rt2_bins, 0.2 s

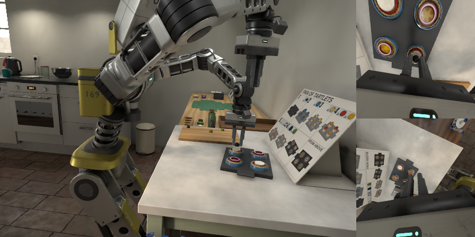R 420 -207 313, 0 0 -100, -89 -45 0, 12. L 459 8 59, 0 0 -100, -97 26 0, 17. Base. Camera 219 -833 362, 0 97 -25, 100 1 5

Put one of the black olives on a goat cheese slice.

0 128 128 128 128 128 128 228 127 129 123 128 128 128 221 128 128 128
